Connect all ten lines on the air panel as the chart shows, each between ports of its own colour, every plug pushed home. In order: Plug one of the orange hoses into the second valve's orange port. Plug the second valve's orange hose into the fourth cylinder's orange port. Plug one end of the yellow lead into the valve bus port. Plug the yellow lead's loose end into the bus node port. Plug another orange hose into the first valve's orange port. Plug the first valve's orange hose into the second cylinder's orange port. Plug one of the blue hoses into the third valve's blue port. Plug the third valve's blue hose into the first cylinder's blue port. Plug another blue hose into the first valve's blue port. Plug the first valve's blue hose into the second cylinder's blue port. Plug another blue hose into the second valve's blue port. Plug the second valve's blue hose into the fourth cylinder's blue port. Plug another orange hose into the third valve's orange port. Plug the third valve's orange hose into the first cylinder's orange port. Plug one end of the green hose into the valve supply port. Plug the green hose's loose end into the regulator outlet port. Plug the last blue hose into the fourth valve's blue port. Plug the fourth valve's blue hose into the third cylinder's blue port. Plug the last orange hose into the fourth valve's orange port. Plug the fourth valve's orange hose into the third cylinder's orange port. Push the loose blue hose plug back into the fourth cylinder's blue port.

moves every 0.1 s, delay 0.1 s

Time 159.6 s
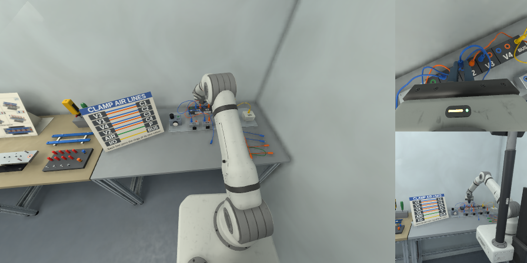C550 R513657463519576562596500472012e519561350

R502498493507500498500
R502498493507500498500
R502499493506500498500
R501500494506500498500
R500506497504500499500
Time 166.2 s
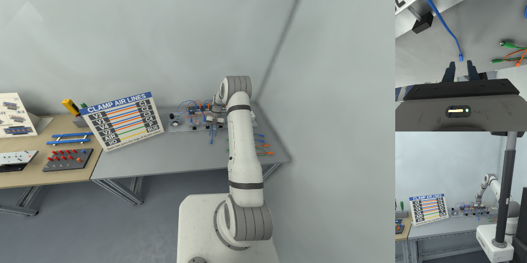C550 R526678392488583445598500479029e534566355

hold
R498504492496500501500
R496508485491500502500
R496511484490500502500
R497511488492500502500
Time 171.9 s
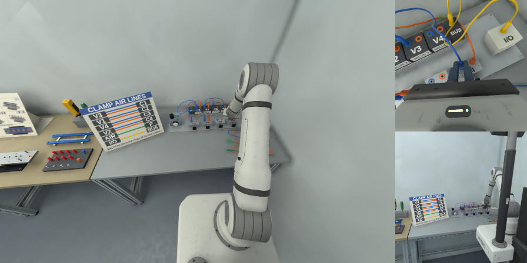C550 R563671436519575563596500472012e546550345

R500504500
R500504500
R500506499
R500508500
R500510500500500500500
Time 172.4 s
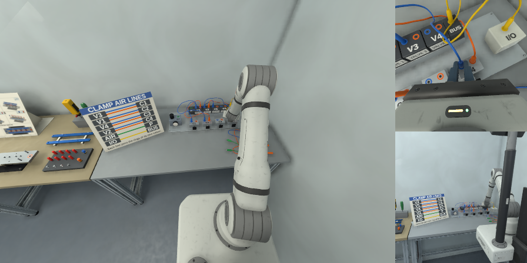C550 R563674436519573565596500472012e546552346

R500512500
R500514500
R500514500
hold
R500504500
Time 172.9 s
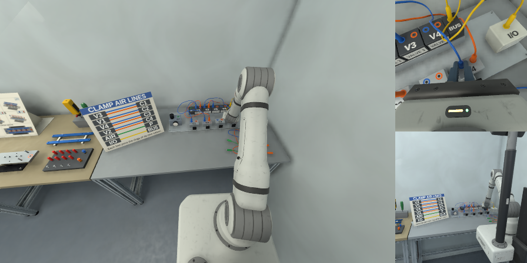C549 R563676436520572567596500472012e546554348

R500498500
R500497500
hold
hold
R500498499
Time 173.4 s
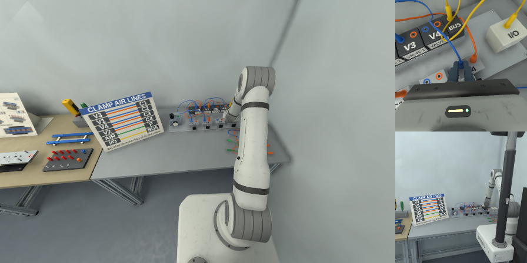C550 R563676436519574565596500472012e546554347

R500499499501500500510
hold
R500500499
hold
R499499498
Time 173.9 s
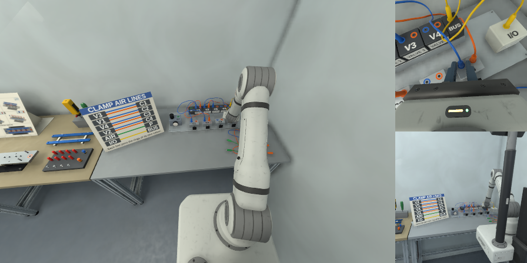C550 R563676436519573565596500472022e546554347

R497487490
R494475480499499500507
R493469475494495500500
R494471476489490500500
R497474478487486500500
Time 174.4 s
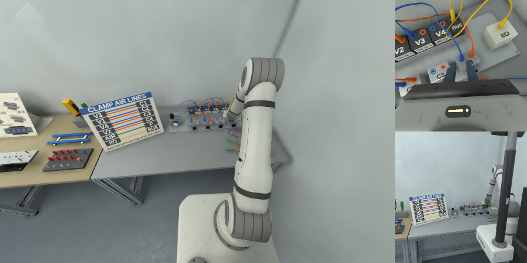C550 R561667429517575564597499475024e545545340

R501476477487485500500
R506477476487485500500
R509479476487485501500
R513481477488485501500
R516482478488484500500
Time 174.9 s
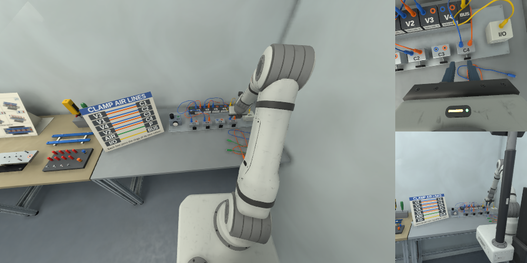C550 R562653415501589546600497504029e548534327

R519484479488484499500
R522487479488485498500
R523489479488485497500
R523490479488485497500
R523492478488485496500
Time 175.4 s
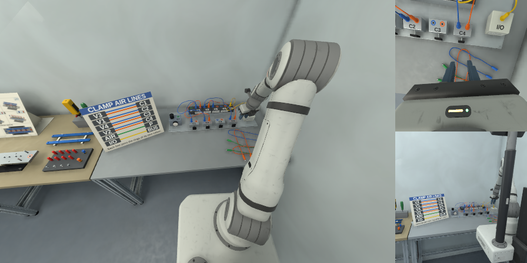C550 R573646404494597525594498533029e554530321

R524495478489484495500
R524497478489484495500
R524499477490485495500
R523501477490485494500
R523502477491485493500
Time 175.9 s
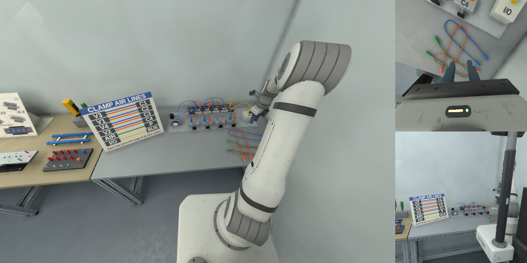C550 R586644392498600504581499558029e558531319

R523503477491484492500
R523505477491484492500
R522509477492484492500
R522512478493485491500
R521515479493485490500
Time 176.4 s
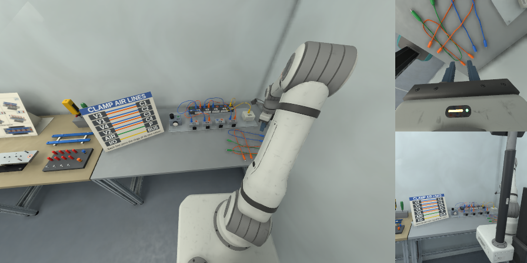C550 R598647380512599491561500580029e560531319

R519519480494484490500
R517523482494484490500
R515525483495484490500
R514527485496484490500
R513529486496485489500
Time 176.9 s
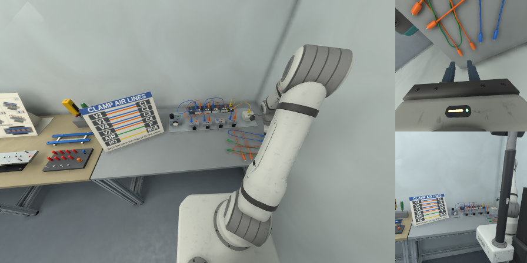C550 R607659370533594488535500594029e562533321

R511530487497485489500
R509531489498484489500
R506530491499484489500
R503529495499486491500
R500518499500491494500
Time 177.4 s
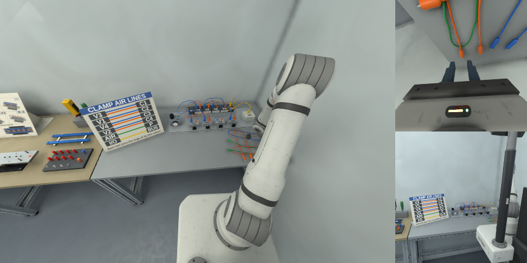C550 R612675364553585496507500600029e565540329

R500506500
hold
hold
hold
hold
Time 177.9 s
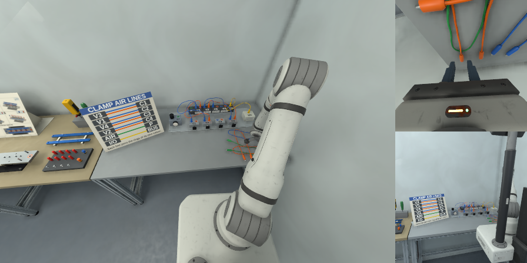C550 R612678364556583499502500600029e565543332

R509504500499501494500
R517508500499501487500
R517512501500500485500
R513511500500500487500
R508511500500500490500
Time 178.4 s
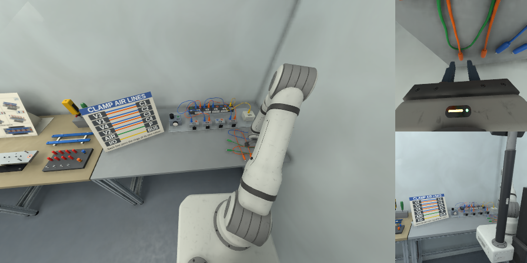C550 R618682364569572498503500600029e566549338

R504511501500500493500
R501511500
R500509499
R500505499
hold
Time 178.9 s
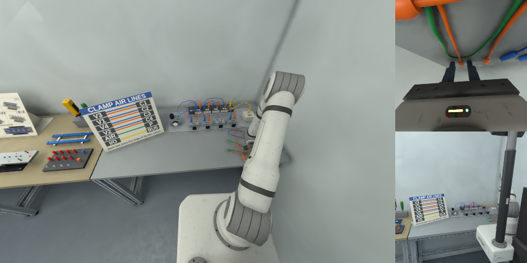C550 R620687365575567498503500600029e567557344

R500500500500500500471
hold
hold
hold
hold
hold
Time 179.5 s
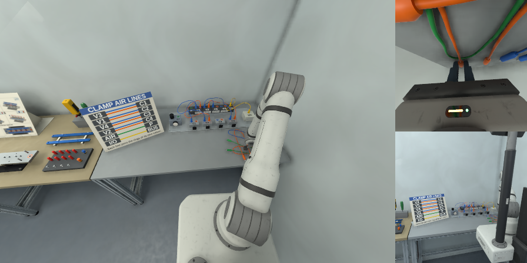C550 R620687364575566498503500600013e567557344

hold
hold
R500484500500501501500
R500467500500501503500
R499454502500502505500
R498448504500504506500
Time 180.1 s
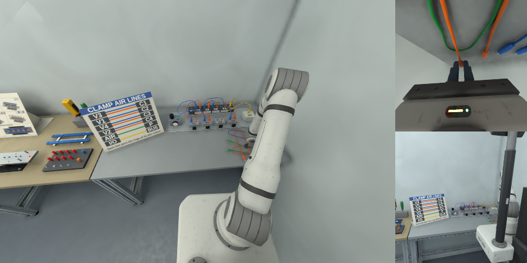C550 R620680365573568497504500600011e566551340

R497446507501504507500
R496445508501504508500
R496445510501504508500
R495446511500504507500
R494446512500505507500
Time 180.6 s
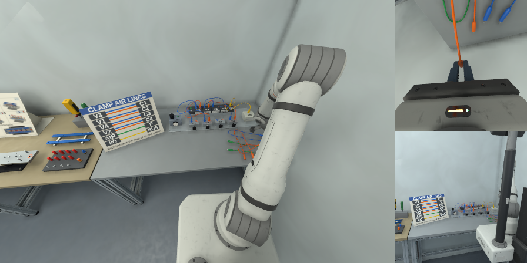C550 R618652369564577494511499599011e559532321

R493446512501505507500
R493446512501504507500
R494447512501504506500
R494447512501504506500
R493446511501504506500
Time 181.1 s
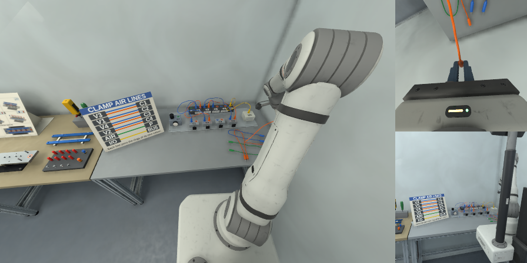C550 R615623375553584490519500598011e554523308

R492445511501504506500
R492446510501505505500
R491446509501505505500
R490446507501504505500
R488446505502504505500
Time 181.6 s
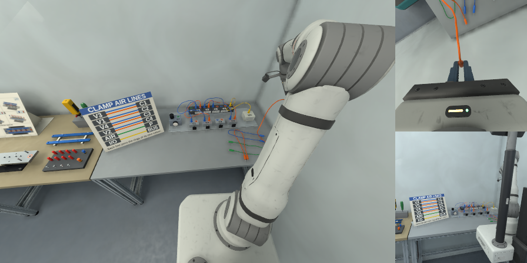C550 R610594381543589488526500596011e551521303

R486447504502505505500
R483447500501505504500
R479448496501504504500
R473452492501504504500
R467457488501505504500
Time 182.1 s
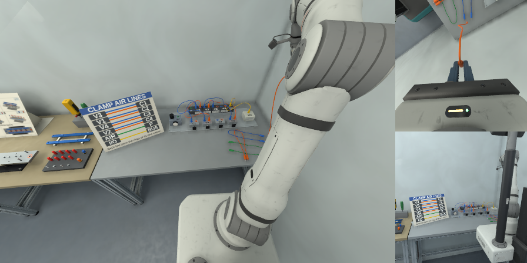C550 R602566382535593488534500594011e549520301

R460466485501505504500
R454475482501504504500
R450486481501504504500
R448496480502505504500
R448508481501505503500
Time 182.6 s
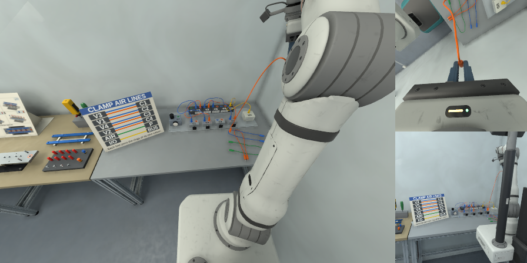C550 R580550374528595488541500591011e543517293

R451518482501505503500
R457531485501505503500
R464541488501504503500
R472549492501504503500
R478552498501505503500
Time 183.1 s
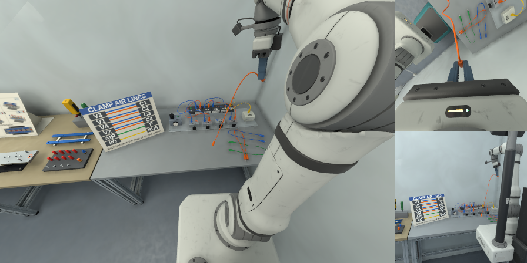C550 R558559365523597488548500588011e537514279

R483551509501505502500
R485548521501504502500
R488542533501504501500
R491536542501504501500
R494530547501504501500
